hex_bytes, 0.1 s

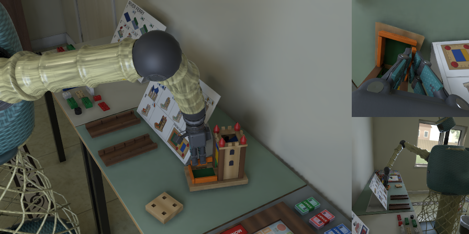R 63 1070 1226, 8 100 2, -16 -1 99, 7. Base. Camera 1140, -1 58 81, 100 2 0

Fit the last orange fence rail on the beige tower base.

80380380F800800800FFF800800800
